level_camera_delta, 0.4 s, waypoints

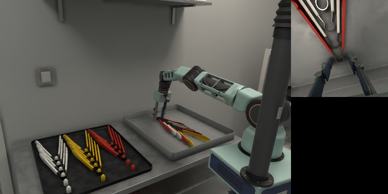R 105 581 1390, -10 98 15, -84 0 -53, 50. Base. Camera 614, 1 31 95, 100 -3 0

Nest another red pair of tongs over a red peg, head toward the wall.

R499500500500500500460 B500500500
